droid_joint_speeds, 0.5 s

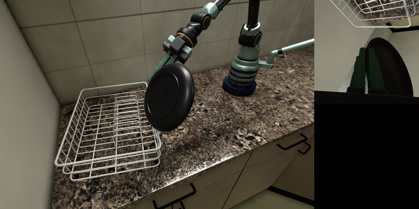R joints 24 17 98 9 -30, 561 -254 295, 75 -34 -56, 10 90 -42, 4. Camera 933 -43 536, -69 -38 -62, -45 89 -4

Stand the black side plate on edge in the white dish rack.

[0.15, 0.37, -0.80, 0.51, -1.47, 1.00]
